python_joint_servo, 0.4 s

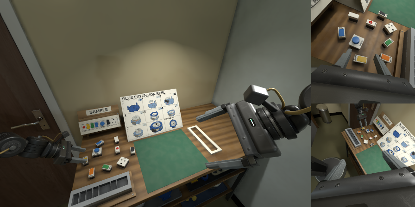R joints 104 44 -53 141 -67 16 -80, 378 -86 384, 21 73 -66, 91 10 40, 110. L joints 64 82 -81 101 -36 17 -120, 501 448 64, 43 -54 -72, -78 -62 0, 67. Torso joints 751. Base. Camera 140 13 613, 86 12 -49, 14 -99 0
right.servo_j([1.811, 0.768, -0.919, 2.462, -1.162, 0.279, -1.395])
right.gripper.move(0.110)
left.servo_j([1.116, 1.423, -1.418, 1.762, -0.637, 0.296, -2.092])
left.gripper.move(0.067)
torso.move(0.751)
base.move(0.000, 0.000, 0.000)

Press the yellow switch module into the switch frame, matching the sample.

left.servo_j([1.086, 1.402, -1.434, 1.715, -0.611, 0.323, -2.142])
